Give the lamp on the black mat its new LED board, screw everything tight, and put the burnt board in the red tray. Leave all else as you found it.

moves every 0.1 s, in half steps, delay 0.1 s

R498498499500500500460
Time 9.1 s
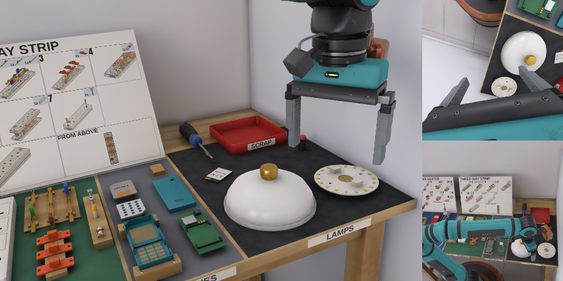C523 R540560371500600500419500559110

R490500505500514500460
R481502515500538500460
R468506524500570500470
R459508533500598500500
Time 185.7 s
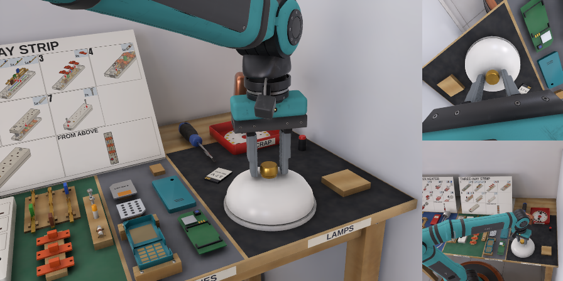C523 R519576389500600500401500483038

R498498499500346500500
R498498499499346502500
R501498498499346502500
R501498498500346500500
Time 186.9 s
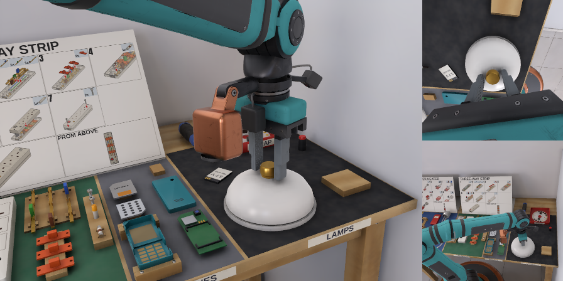C523 R519576389499600500567501426038

hold
hold
R498498499501508498500
R498498499501546498500
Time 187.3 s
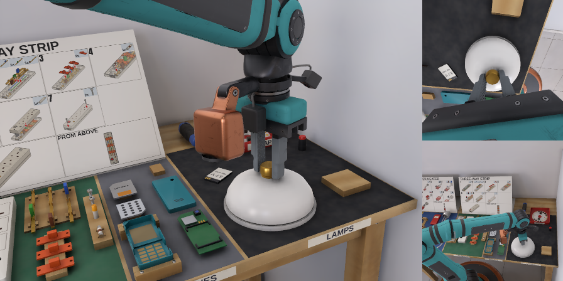C523 R519576389499600500568501426028

R500498500500592500500
R500498500500628500500
R500498500500646500500
R500498500500650500500
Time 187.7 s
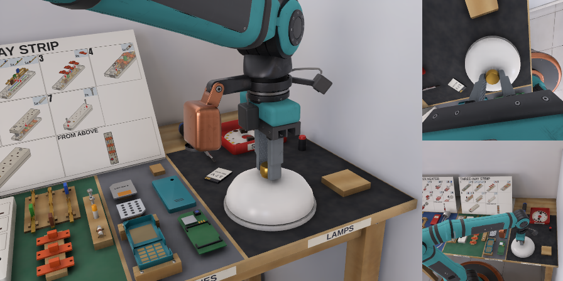C523 R519576389499600500527501404028

R501498498500652500500
R501498498500654500500
R499498498500654500500
R499498498500654500500
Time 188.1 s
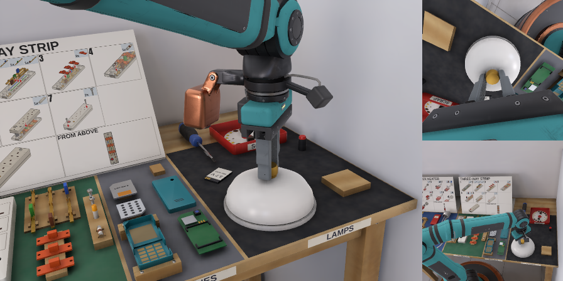C523 R519576389500600501447500415028

R499498498500654500500
R499498498500654500500
R499498498500654500500
R499498498500654500500
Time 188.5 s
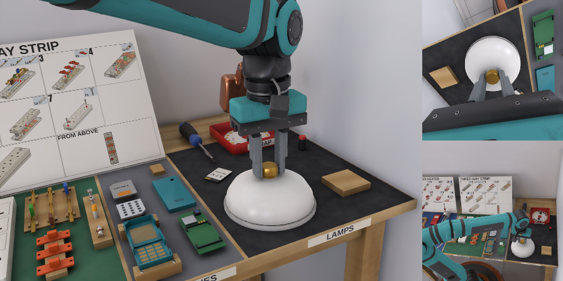C523 R519576389500600500402501482028

R499498498499656502500
R499498498499656502500
R497498497500654500500
R497498497500654500500
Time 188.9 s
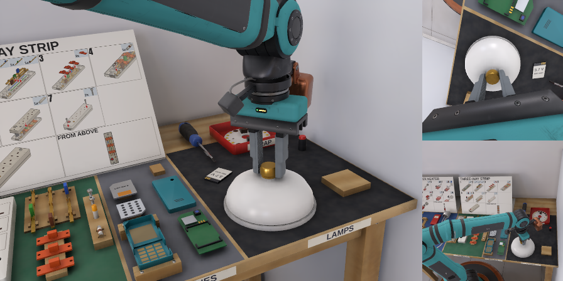C523 R519576389501600500421501561028

R497498497500654500500
R497498497500654500500
R497498497502654501500
R497498497502654501500
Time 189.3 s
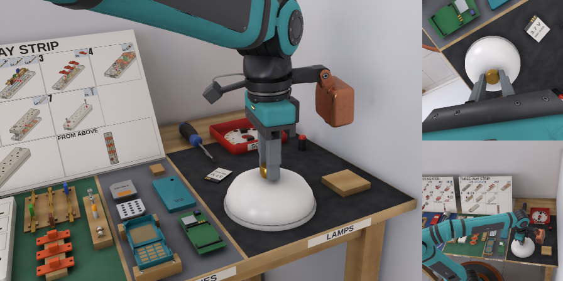C523 R519576389500600499492501600028

R496498499502654501500
R496498499502654501500
R496498499502654501500
R496498499500656500500
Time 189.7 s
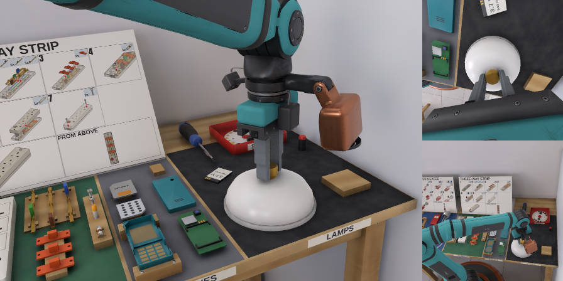C523 R519576389500600499576501565028

R498498499500656500500
R498498499500654500500
R498498499500646500500
R498498499500608500500
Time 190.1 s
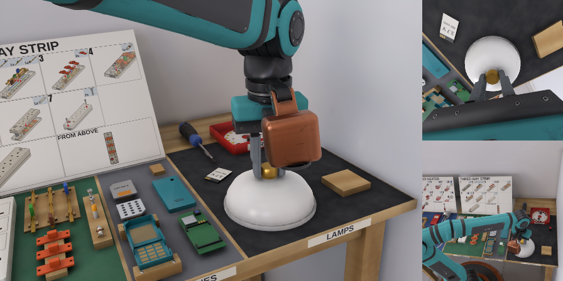C523 R519576389499600500600501498028

hold
hold
hold
hold
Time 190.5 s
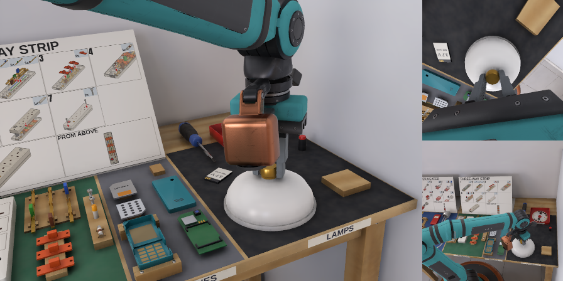C523 R519576389499600500593501462028

hold
R498498499501498498510
R498498499501490498509
R498498499500450500500
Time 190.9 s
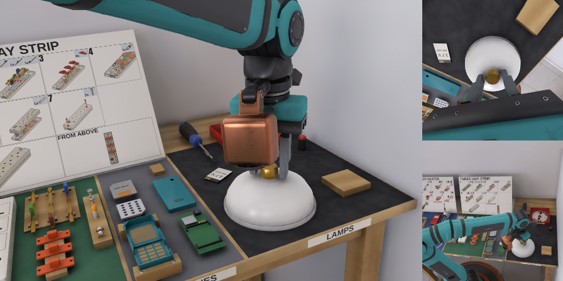C523 R519576389500600500593500462038

R498498499500406500500
R500498500500372500500
R499498498500354500500
R499498498500348500500
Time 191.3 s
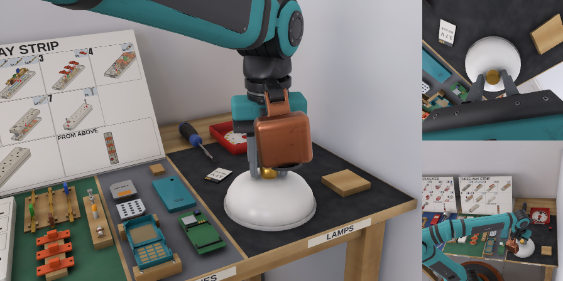C523 R519576389500600500600500509037

R499498498500346500500
R499498498500346500500
R500498500500346500500
R498498499500346500500
